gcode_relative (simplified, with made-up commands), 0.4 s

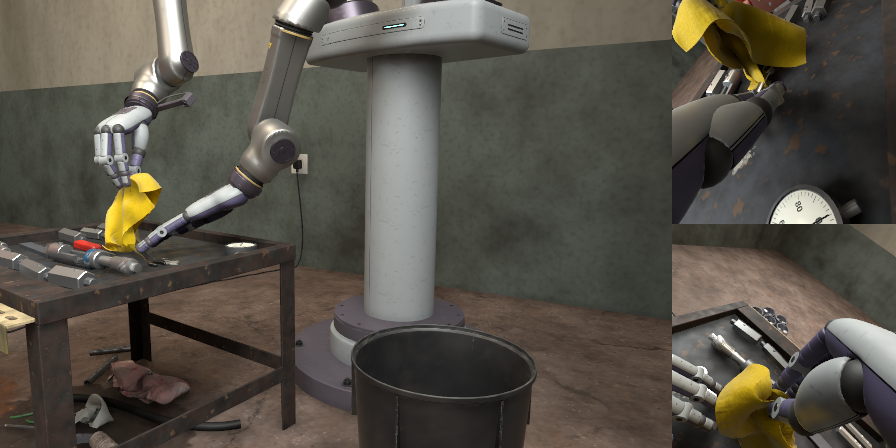R 575 -190 139, 8 16 -98, 90 41 14, 0, tips 17 45 137, 23 62 139, 5 61 140, -12 50 132. L 492 -58 -9, 5 -2 -100, -70 71 -5, 35, tips 61 -114 82, 34 -159 105, 6 -172 108, -22 -160 106. Camera 1004 777 211, -70 -70 -15, -70 71 0

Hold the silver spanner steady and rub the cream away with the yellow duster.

T1 G91 G1 X0.4 Y-0.2 Z5.3 A0.0 B0.0 C0.0 S0.6
T2 G91 G1 X-1.3 Y0.5 Z-0.9 A0.0 B0.0 C0.0 S20.4
